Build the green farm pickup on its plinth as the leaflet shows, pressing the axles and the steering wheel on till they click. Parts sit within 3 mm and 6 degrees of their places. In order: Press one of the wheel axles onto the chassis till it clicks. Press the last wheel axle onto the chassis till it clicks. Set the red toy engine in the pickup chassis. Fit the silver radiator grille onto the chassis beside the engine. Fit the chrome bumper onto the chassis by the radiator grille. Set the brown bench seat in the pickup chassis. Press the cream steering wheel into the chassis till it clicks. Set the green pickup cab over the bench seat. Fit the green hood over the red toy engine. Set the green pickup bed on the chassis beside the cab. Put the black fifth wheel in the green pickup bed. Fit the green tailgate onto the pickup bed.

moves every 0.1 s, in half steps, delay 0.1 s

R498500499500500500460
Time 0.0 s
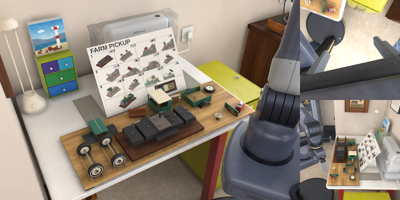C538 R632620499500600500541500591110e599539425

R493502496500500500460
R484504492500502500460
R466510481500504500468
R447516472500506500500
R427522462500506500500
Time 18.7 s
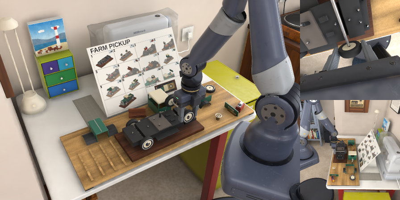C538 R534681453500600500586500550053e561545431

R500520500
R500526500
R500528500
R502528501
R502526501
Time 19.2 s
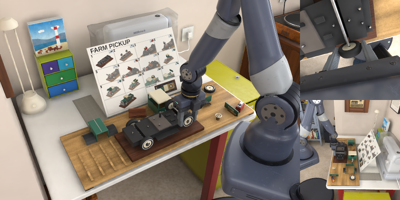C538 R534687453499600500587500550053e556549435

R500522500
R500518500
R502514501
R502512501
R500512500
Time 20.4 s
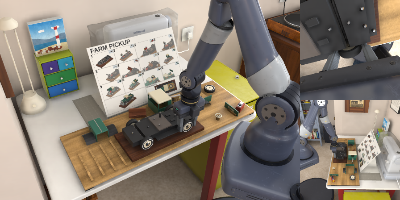C538 R534693453499600500587501550053e551553440

R502496501
R502494499
hold
hold
R502498501
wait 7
R502500501500500500510
R502500501500500500505
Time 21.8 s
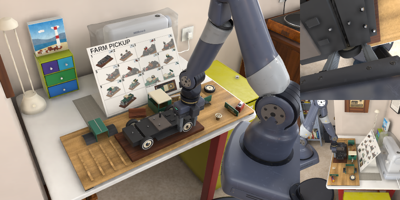C538 R534693453499600500587501550053e551553439

hold
hold
R500496500
R501484498
R502468499
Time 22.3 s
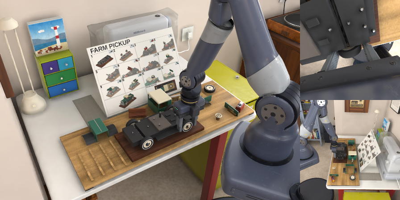C538 R534693453499600500587500550058e551553439

R502448499
R505436503500504500500
R521444514500512500500
R543462526500522500480
R564486540500534500500
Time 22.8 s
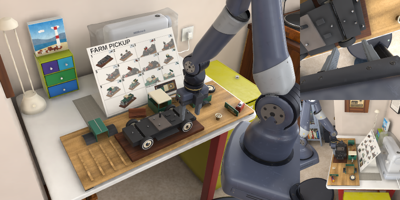C538 R536680454499600501589501546058e563545431

R582504551500544500500
R589512556500548500500
R590514557501550498500
R594516558501552498500
R594518558501552498500
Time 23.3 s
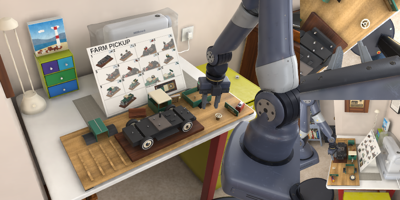C538 R560680469499600500600501503038e574544438

R592518557501550498500
R592516557501548498500
R594516558501550498500
R589518554501548498500
R580522548501544498500
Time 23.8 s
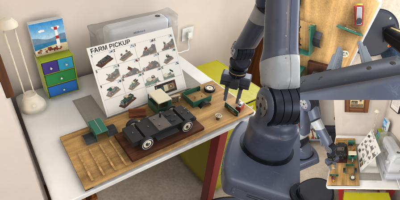C538 R583684482499600500592501461038e587548450

R562524539501534498500
R541524525501522498500
R520518511501512498500
R507510506
hold
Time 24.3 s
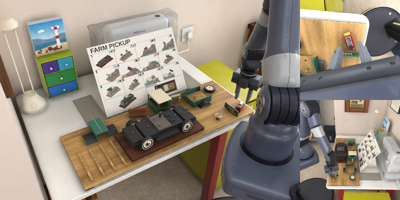C538 R598690491500600500578500437038e595554459

hold
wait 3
R499500498
hold
hold
hold
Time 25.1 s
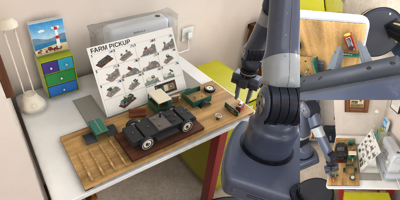C538 R598691491500600500577500437038e595554460

R499508498500498500500
R499518498500494500500
R500526500
R500528500
R500528500
R500526500
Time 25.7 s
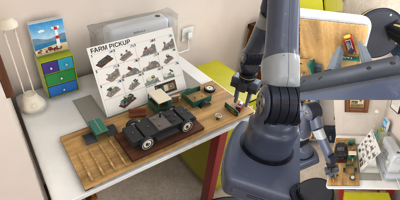C538 R598696491500600500579500439038e596558464

R500520500
R501514498
hold
hold
R498500499500500500474
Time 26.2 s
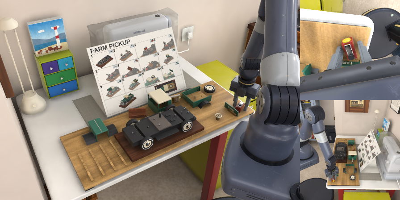C538 R598701491500600500579500439038e596561468

hold
hold
hold
hold
hold
R501488498
